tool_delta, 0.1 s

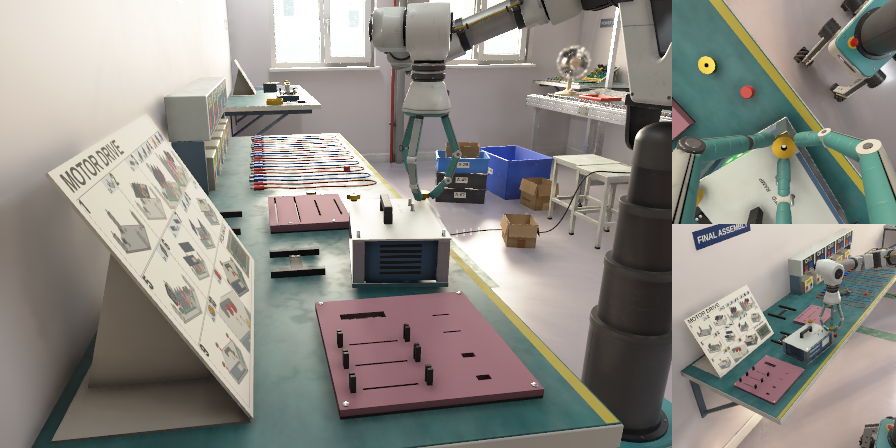R 160 262 958, 0 100 0, 49 0 -87, 24, tips 0 -19 198, 15 10 199, -16 9 199. Base. Camera 361, 0 32 95, 100 1 0

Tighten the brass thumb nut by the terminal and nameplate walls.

R501500500500500426504t500497500i502500500m498501500 B500500500
